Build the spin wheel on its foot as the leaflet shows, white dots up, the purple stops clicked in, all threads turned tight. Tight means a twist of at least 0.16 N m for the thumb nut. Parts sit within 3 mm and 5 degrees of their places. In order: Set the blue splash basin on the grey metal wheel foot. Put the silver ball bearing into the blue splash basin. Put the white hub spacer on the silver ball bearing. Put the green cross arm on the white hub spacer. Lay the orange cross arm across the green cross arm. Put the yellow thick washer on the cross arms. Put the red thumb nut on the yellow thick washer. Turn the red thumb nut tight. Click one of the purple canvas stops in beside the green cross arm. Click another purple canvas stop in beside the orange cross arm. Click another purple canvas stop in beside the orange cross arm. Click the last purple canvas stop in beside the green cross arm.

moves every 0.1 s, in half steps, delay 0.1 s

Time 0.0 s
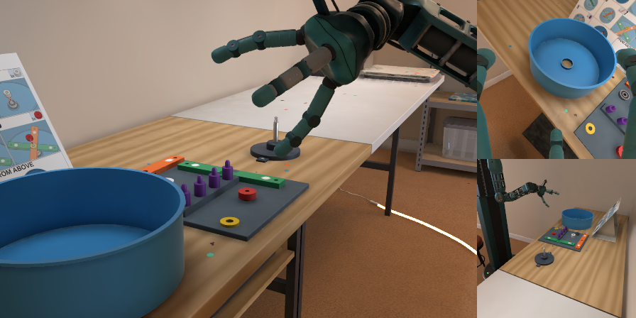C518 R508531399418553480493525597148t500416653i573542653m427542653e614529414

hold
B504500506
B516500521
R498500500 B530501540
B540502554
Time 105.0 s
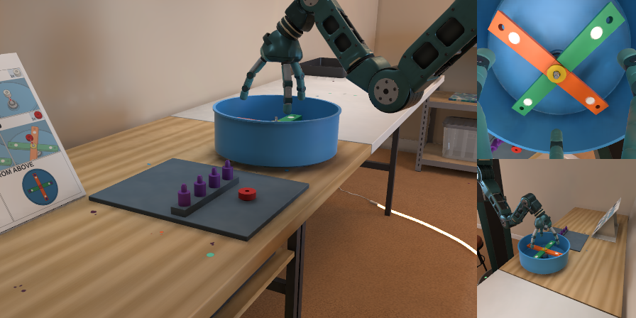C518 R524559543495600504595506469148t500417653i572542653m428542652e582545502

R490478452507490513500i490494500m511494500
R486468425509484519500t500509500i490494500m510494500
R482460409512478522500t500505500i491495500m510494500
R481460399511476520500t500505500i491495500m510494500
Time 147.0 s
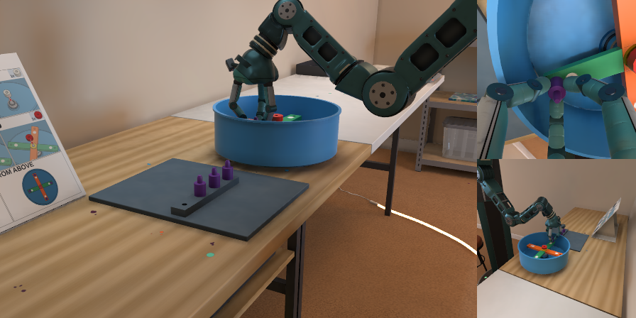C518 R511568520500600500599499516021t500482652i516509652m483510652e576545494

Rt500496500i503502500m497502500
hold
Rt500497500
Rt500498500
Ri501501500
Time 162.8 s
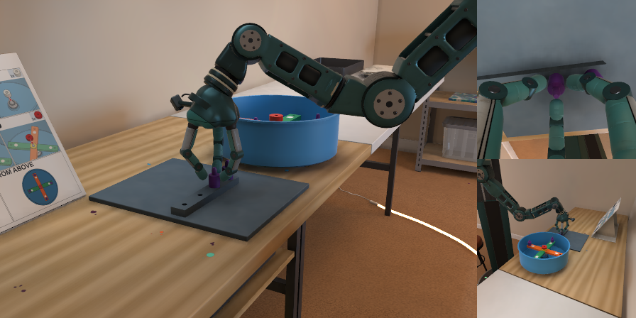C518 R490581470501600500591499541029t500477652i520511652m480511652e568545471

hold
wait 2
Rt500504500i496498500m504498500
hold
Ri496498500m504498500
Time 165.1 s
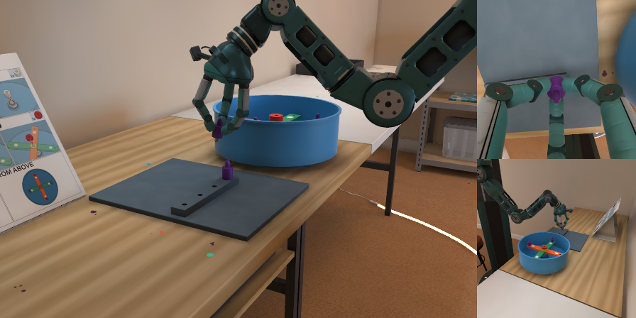C518 R493558490477597506591519538016t500483651i514508652m486508652e571546480

R512452594505504517500
R513462601504506510500
R512478605504506502500
R510496606503504494500
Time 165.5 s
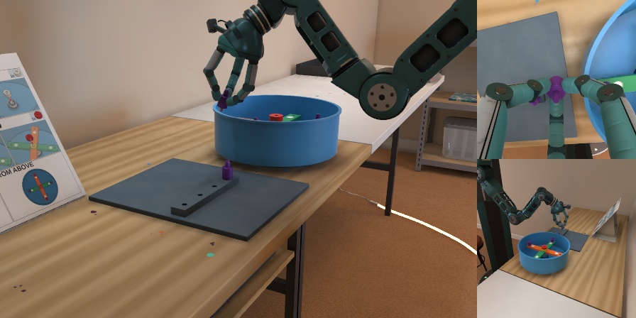C518 R495550511470595510590525536016t500483651i514508652m486508652e572544490

R509510605499504487500
R512520605496504482500
R510528604495504480500
R510534604493502479500
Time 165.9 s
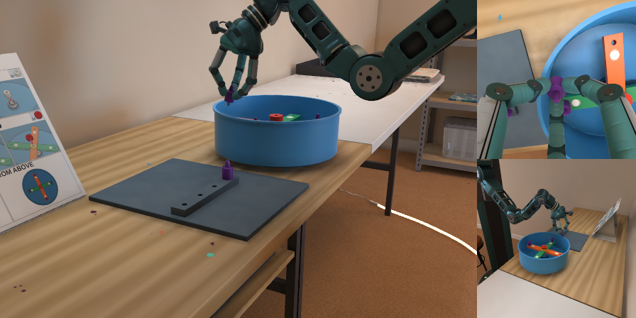C518 R497554533482598509593515533016t500483651i514508652m486508652e570536503

R508538601489502477500
R508538595489502477500
R508532575493502481500
R506522552496502487500
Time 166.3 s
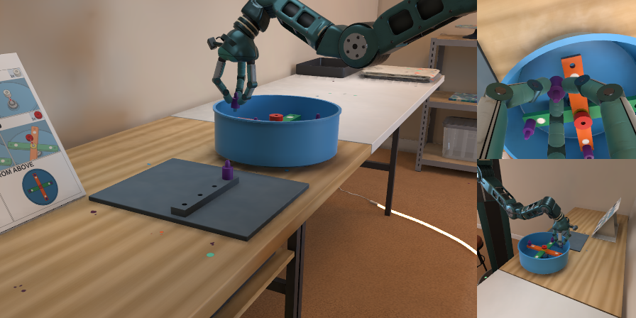C518 R500561553498600501595502531016t500483651i514508652m486508652e566521515

R502510526497500494500
R501502507
hold
hold
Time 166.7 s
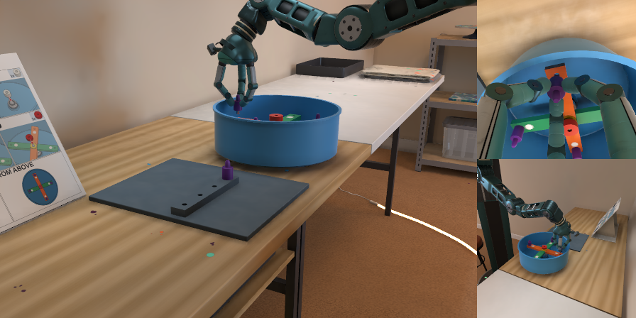C518 R500563556500600500595500531016t500483651i514508652m486508652e565516518

R500506500
R501514499
R501520499
R500520500501502501500
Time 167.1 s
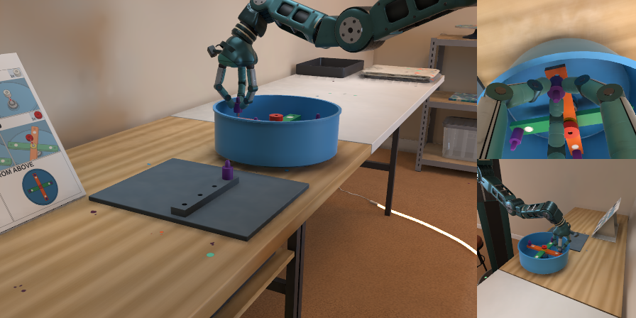C518 R500565556500600500595500531016t500483651i514508652m486508652e565517517

R500520500i481488488
R500520500
R500522500
R501524499
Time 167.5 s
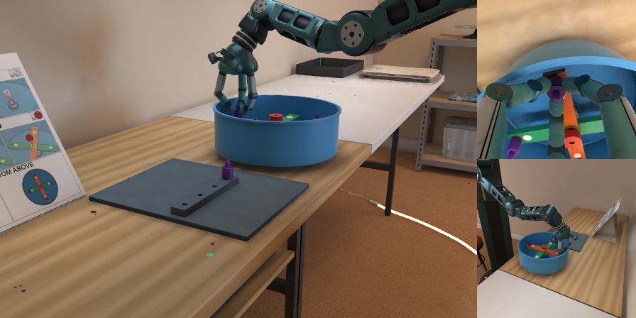C518 R500570556500600501595500530016t500483651i514508652m486508652e566519517

R503524500
R504526499
R504526499
hold
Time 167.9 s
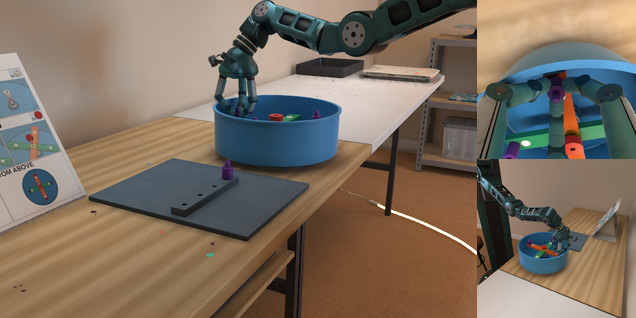C518 R500571556498600501595501530016t500483651i514508651m487508651e566519517

Rt500515492i481488488m518489489
hold
hold
R503512497i481488488m518489489
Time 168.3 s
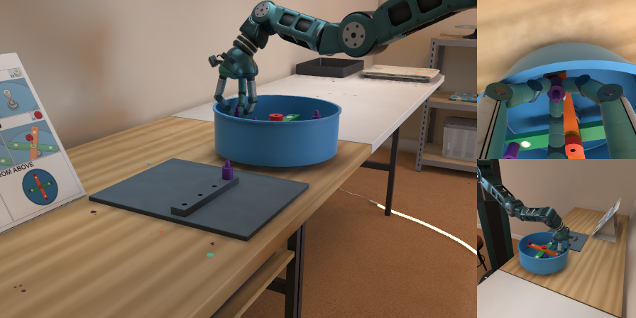C518 R500571556498600501595501530016t500483651i514508651m487508651e566520517

R501500499i481488488m518489489
R501490499i481488488m518489489
R501484499i481488488m518489489
R501486499i481488488m518488489
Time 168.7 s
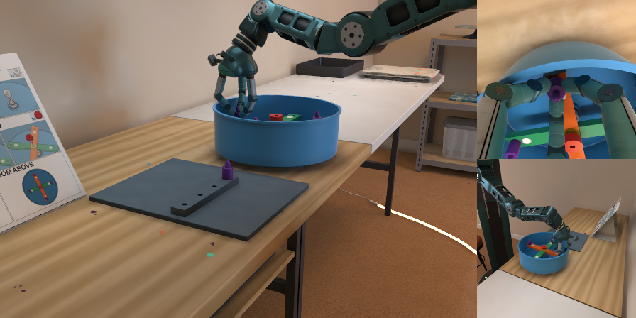C518 R500569556500600500595500530016t500483651i514508651m486508651e566519517

Ri481488488m519488489
Ri482488488m519488488
Ri482488488m519488488
Rt500512495i486490492m515491492
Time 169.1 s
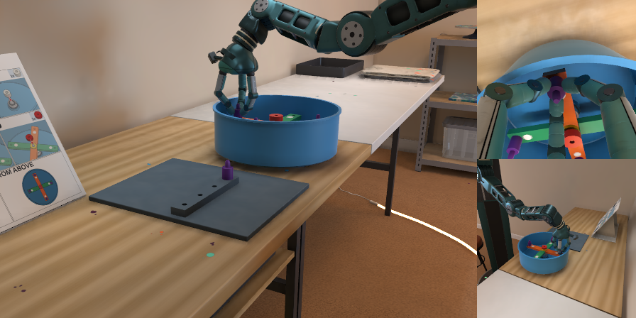C518 R500568556500600501595500530016t500483651i514508651m486508652e566519517

R500498500t500504499i495497498m505497498
Rt500499500i501500500m499500500
R500498500
Rt500498499i501501499m499501499
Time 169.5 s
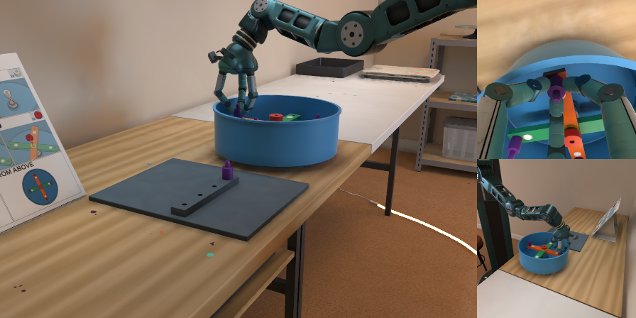C518 R500568556500600501595500530020t500482652i516509652m484509652e566519517

Rt500498499i502501499m498501499
Rt500497500
Rt500499500
Rt500499501i502501501m498501501
Rt500499501i502501501m498501501
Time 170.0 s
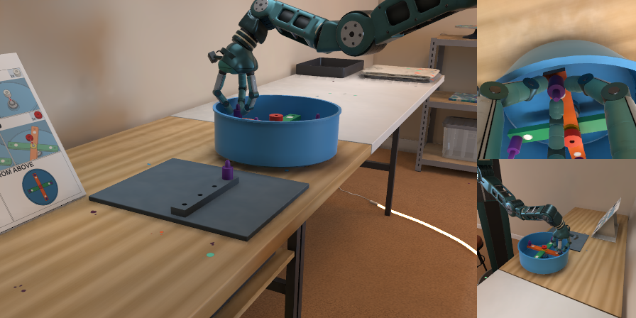C518 R500568556500600501595500530025t500479651i518510651m483510651e566519517

R500494500t500498501i502501501m498501501
R500472500
R500448497500498500500m499501500
R499428479501496504500i501501500
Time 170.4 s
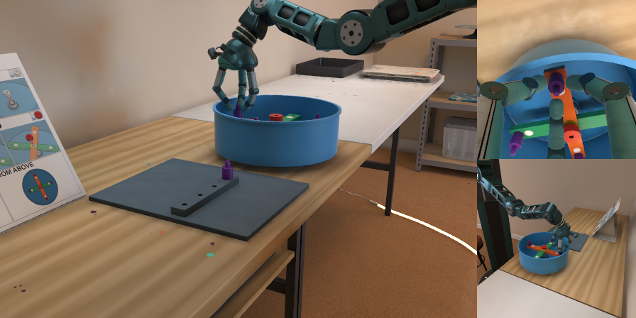C518 R500563555500600501595500531028t500477652i519511652m481511652e565518517

R498420455505492509500
R499444424510486516500
R498476400512482522500
R498498388512480522500
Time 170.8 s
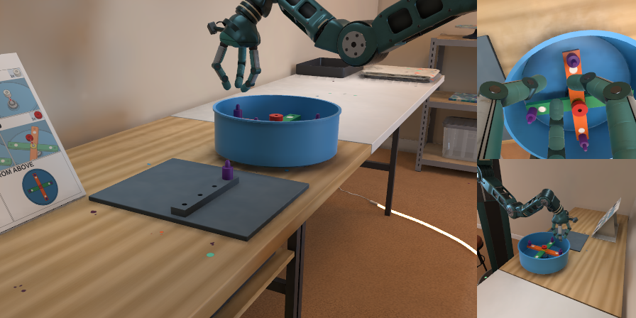C518 R499551542488599507592508539029t500477652i520512652m480511652e567529509

R497502387509478519500
R496504385507478513500
R496508388505478509500
R495520391503478500500
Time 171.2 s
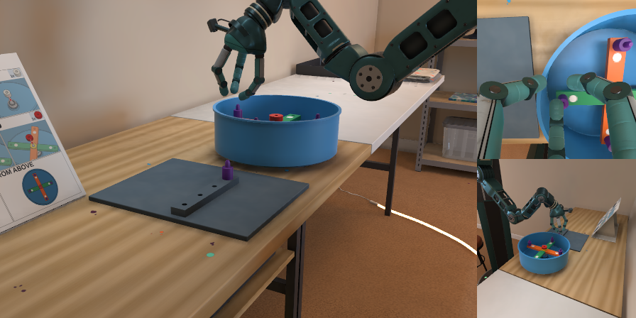C518 R498551518476596511583515554029t500477652i520512652m480511652e571541496

R495534397499478490500
R492548402495478483500
R492558408493480479500
R492562411493480476500
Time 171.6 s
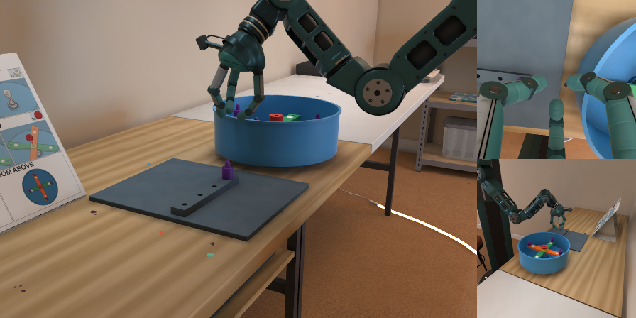C518 R497561497485599506575508566029t500477652i520512652m480511652e570543486

R495562416493480476500
R496550435493484479500
R497536456495490486500
R498520477496496493500
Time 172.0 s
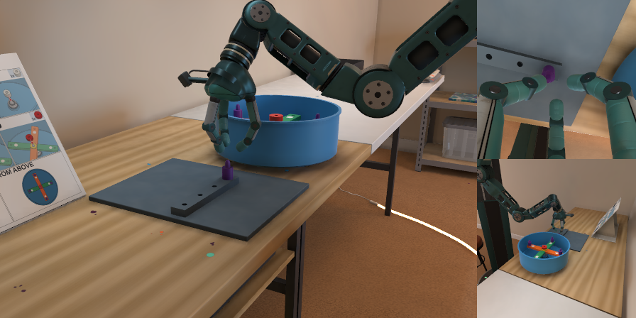C518 R496571482500600501567500574029t500477652i520512652m480511652e566542480

hold
hold
hold
R500520500
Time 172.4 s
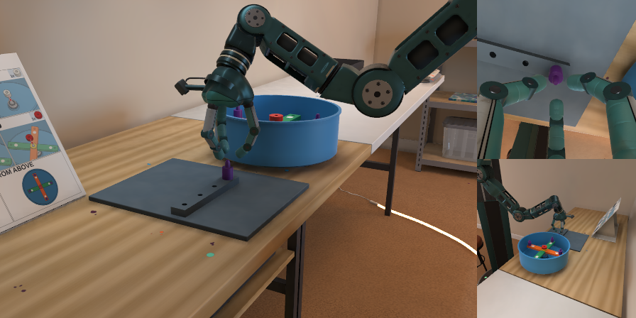C518 R497572482501600500567500574029t500477652i520512652m480511652e566542480

R499540499
R500544497
R500530500
R500516500
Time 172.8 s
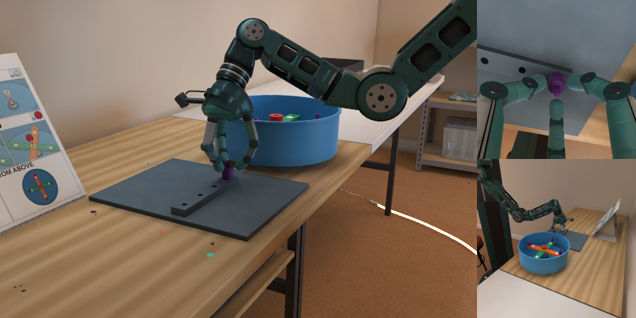C518 R496580481501600500567500574029t500477652i520512652m480511652e568544479

hold
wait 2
Rt500505500i496498500m504498500
hold
Rm504498500
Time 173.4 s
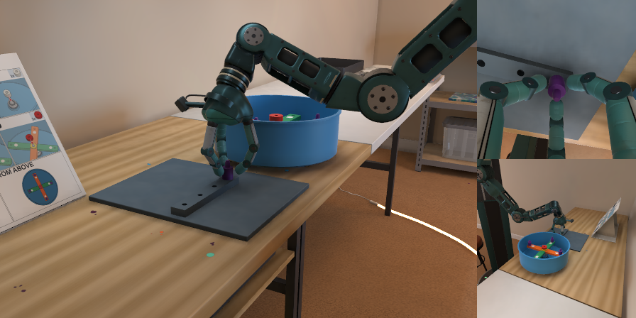C518 R496581481500600500567500574026t500480652i519511652m482511652e569544479

Rt500505500i496498500m504498500
Ri496498500m504498500
Rt500501500i499500500m501500500
Rt500506497i492495496m508495496
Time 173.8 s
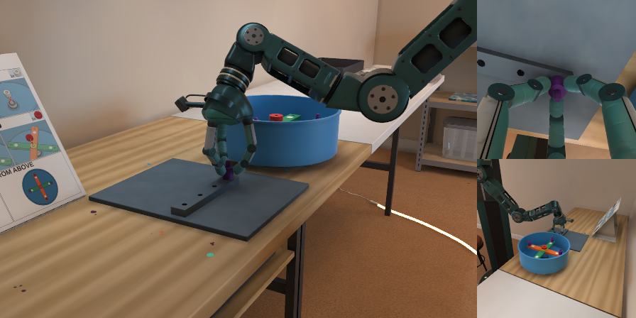C518 R496581481500600500567500574018t500484652i516509652m485509652e568544479

Rt500512493i484491490m516491490
Rt500517490i479488486m521488486
Rt500516491
Rt500515492m520489488
Ri480489488
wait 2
R501474504501502501500
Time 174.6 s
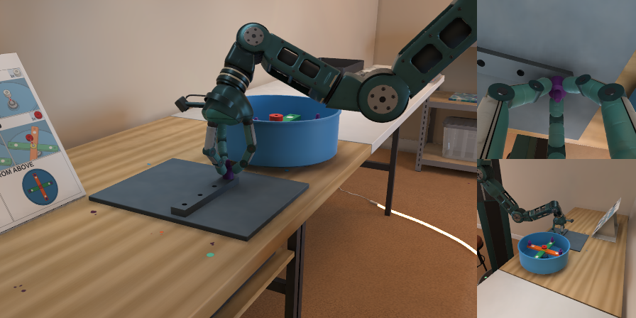C518 R496581481500600500567500574016t500485651i515509652m486508651e569544479

R501450513501504504500
R499436537504514513500
R501436559507524519500
R504438571508528523500
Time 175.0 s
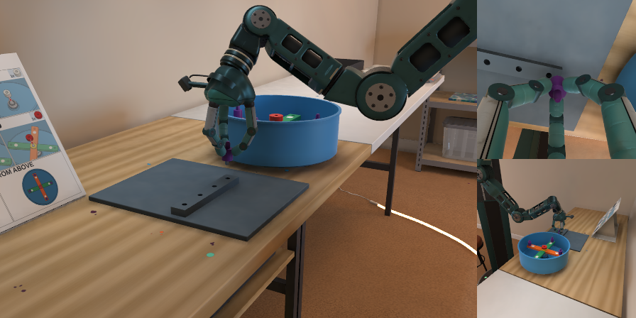C518 R496569488492600503574504567016t500485651i515509652m486508652e569544482

R504440574507528524500
R504442574505530526500
R504442576502530526500
R508444578501530524500
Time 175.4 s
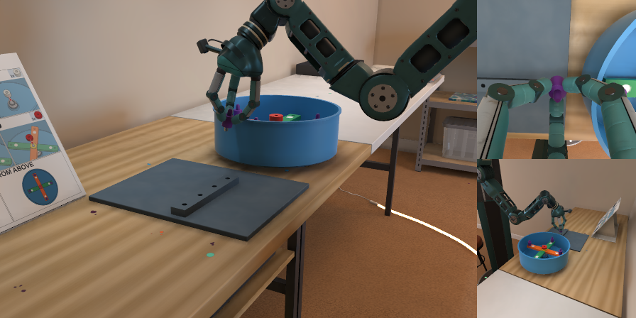C518 R497556504475596510585516551016t500485651i515509652m486508652e573545487

R511446581501532521500
R515454582500534517500
R521460583497536514500
R528470584496536510500
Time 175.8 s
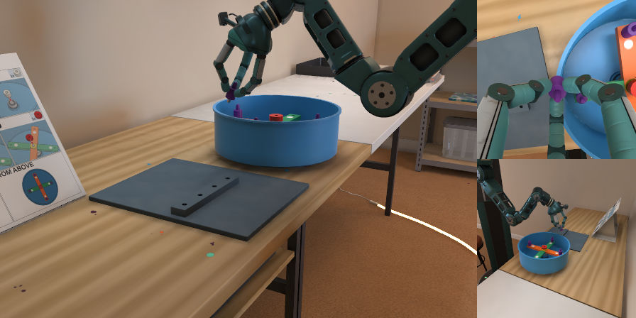C518 R500546522466593516592529528016t500485651i515509652m486508651e575545494

R533480584494536506500
R541492580492536500500
R545504576489536497500
R549514572486536494500
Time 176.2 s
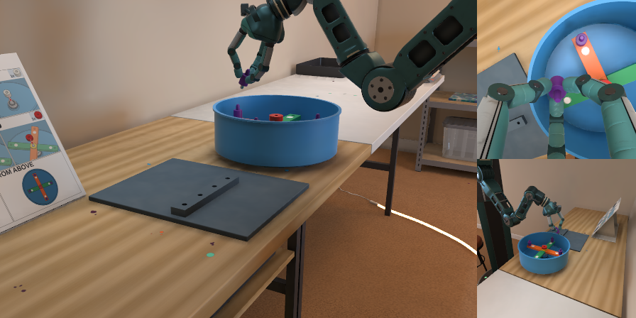C518 R508544539469593519595531502016t500485651i515509652m486508651e578544501

R552522566485534490500
R554530562483532488500
R557536559483532485500
R558538555483532485500
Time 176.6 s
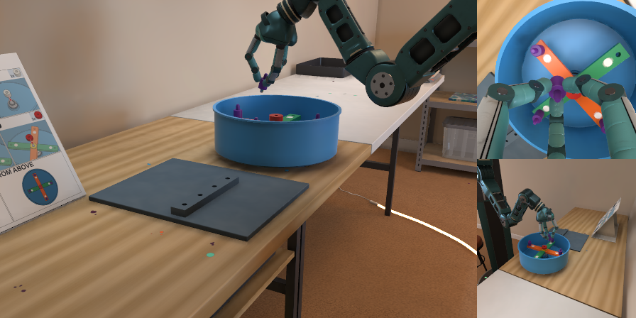C518 R520550552481597513594522475016t500485651i515509652m486508651e582543506

R557540554483532483500
R557544551483532483500
R554542548486530483500
R544534538489524486500
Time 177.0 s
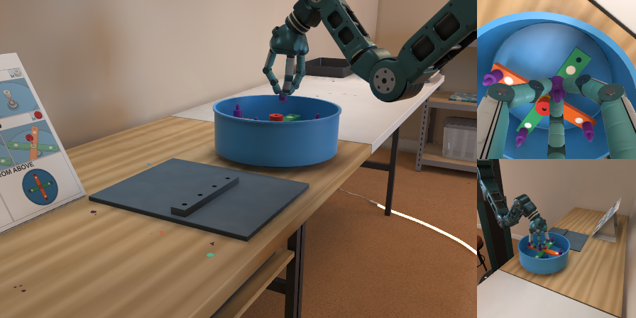C518 R532559563495600503588506452016t500485651i515509652m486508651e585541511

R532524528492516488500
R517514515496508493500
hold
hold
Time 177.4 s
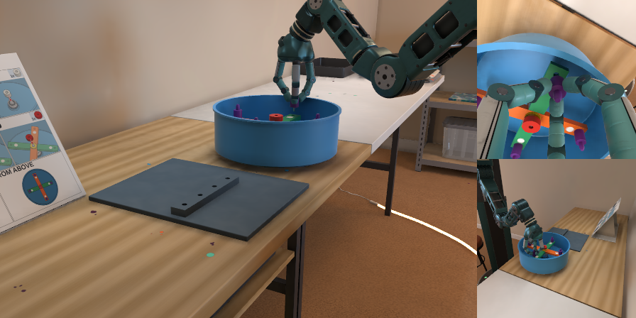C518 R536563566501600499584499446016t500485651i515509652m486508651e585540513

hold
R499506499503500500500
R499514499
R499518499501500501500
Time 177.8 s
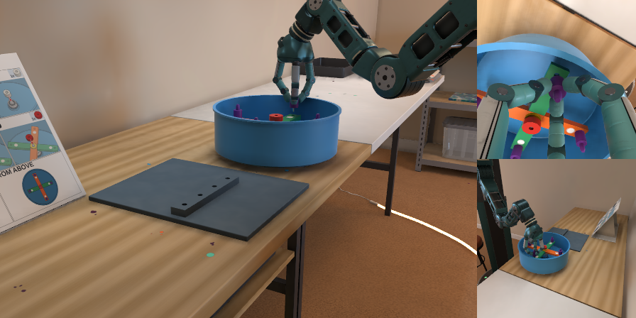C518 R536564566501600501584500446016t500485651i515509652m486508651e585541512

R500520500
R500522500
R500522500
R500522500
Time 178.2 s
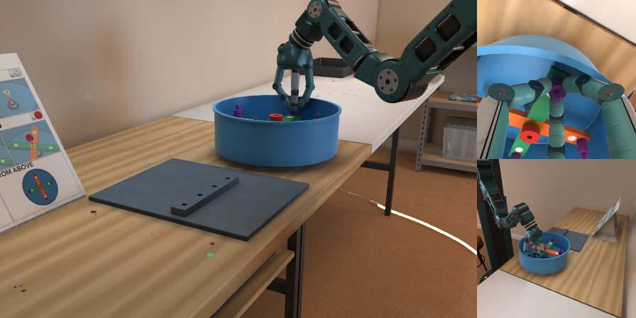C518 R536568566500600501584501446016t500485651i515509652m486508651e587543511

R501522499
R500524497
R500526497
R500526497
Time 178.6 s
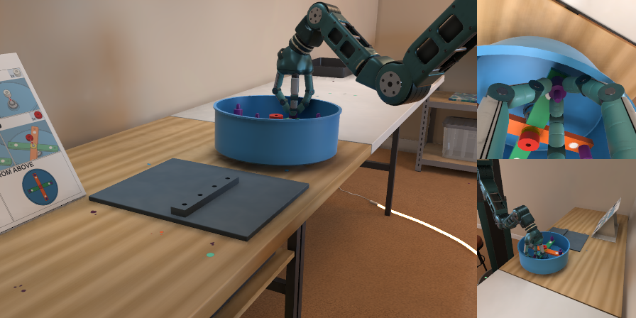C518 R536571566499600502584502446016t500485651i515509651m486508651e587544510

hold
hold
R500510497
R500498497
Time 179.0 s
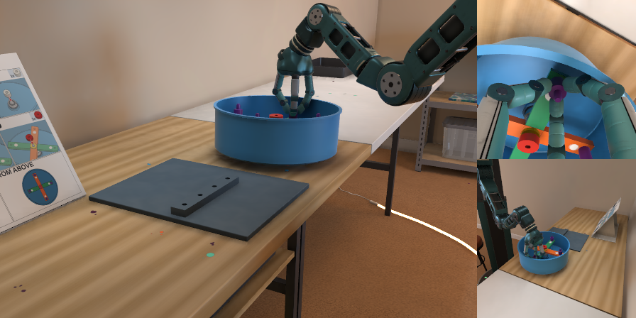C518 R536571566499600502584502445016t500485651i515509651m487508651e587544510

R499490499
R500484500
R500486500
R501492499
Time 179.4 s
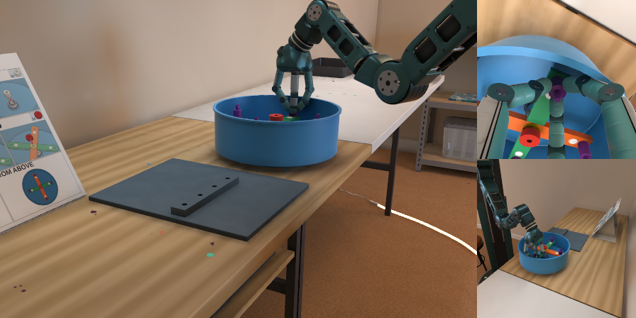C518 R536568566500600501584500446016t500485651i515509652m486508651e587543511

hold
hold
Rt500511495i485491492m516491491
Rt500504498i495497497m506497497
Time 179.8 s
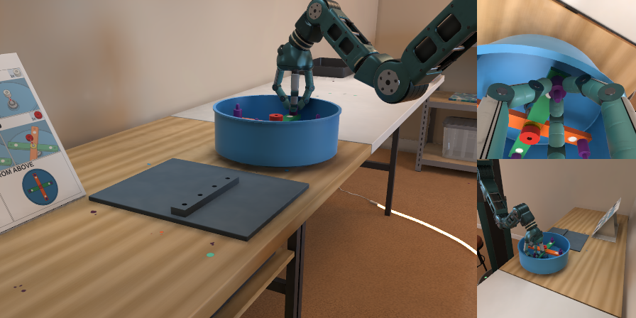C518 R536568566500600501584500446016t500485651i515509652m486508652e587543511

Rt500499500i501500500m499500500
Rt500499500m499501500
Rt500498500i501501500m499501500
Rt500498500i502501500m498501500
Rt500498499
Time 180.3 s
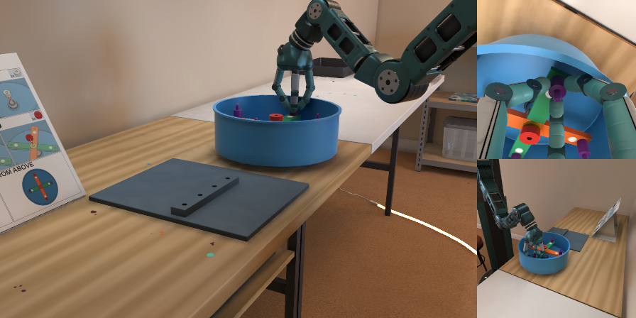C518 R536568566500600501584500446022t500482652i517510652m484509652e587543511

hold
hold
hold
R501496501i501501500
R501478501
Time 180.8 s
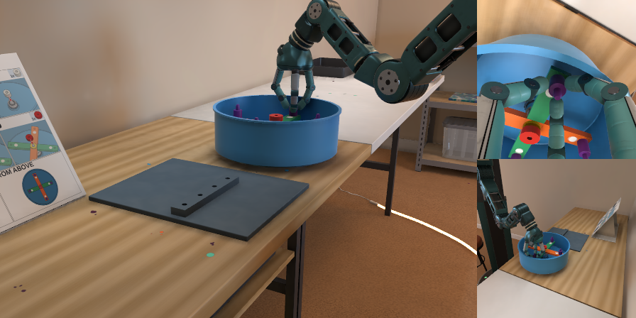C518 R536568566500600501584500446024t500480651i518510652m483510652e586542511

R504456502i502501500
R524440499506502506500t500499501i501500500m499500500
R547432500511504509500t500498501m499501500
R569436497517508512500
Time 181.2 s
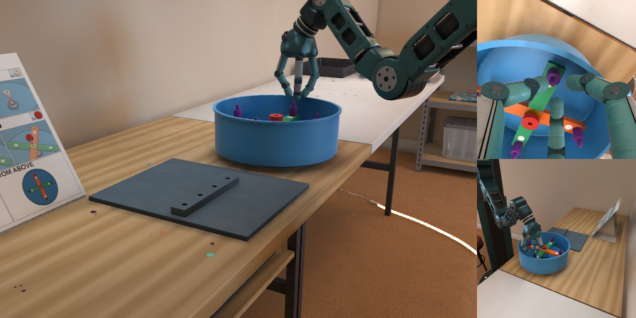C518 R541556566497600505583506444026t500479652i519511652m482510652e588542513

R578442498519508515500m499501500
R584448498521508513500
R584448498521510510500
R581450498521510510500
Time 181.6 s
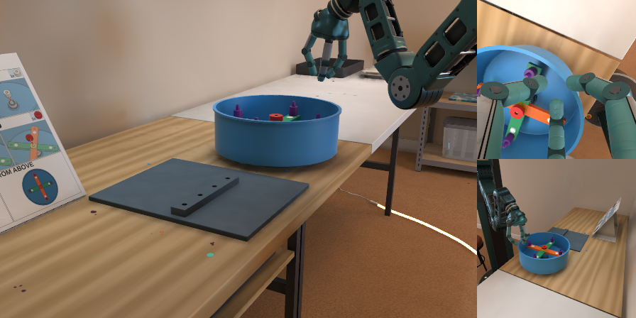C518 R557544566487597521578523442027t500479652i519511652m481511652e597547511

R576454499518510510500
R562464499514508506500
R544476500508506503500
R520488500504504502500
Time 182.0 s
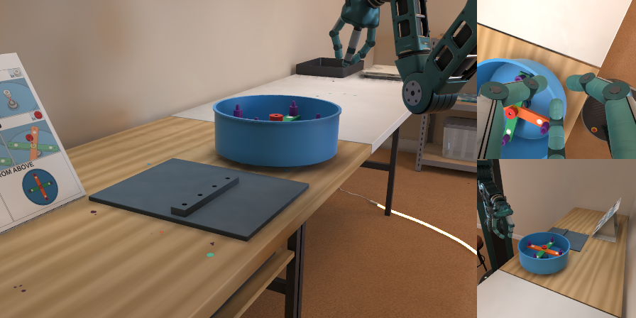C518 R570536566483593533573534440027t500479652i519511652m481511652e603549512

hold
hold
R500500500
hold
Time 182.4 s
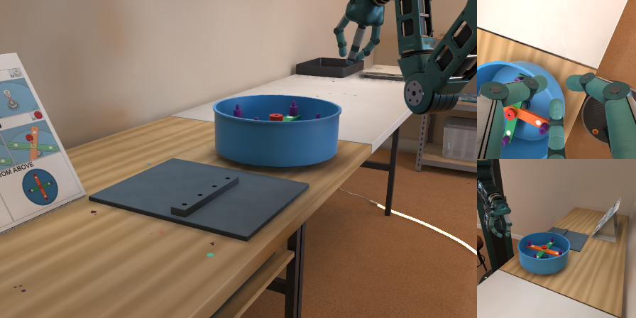C518 R571536566484593533572534440027t500479652i519511652m481511652e603549512

hold
hold
hold
hold
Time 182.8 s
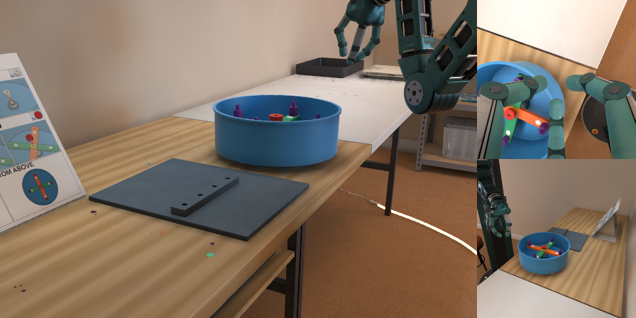C518 R571536566484593533572534440027t500479652i519511652m481511652e603549512

hold
hold
hold
hold
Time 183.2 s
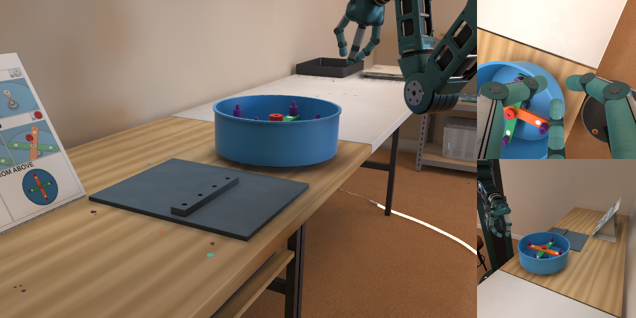C518 R571536566484593533572534440027t500479652i519511652m481511652e603549512

done
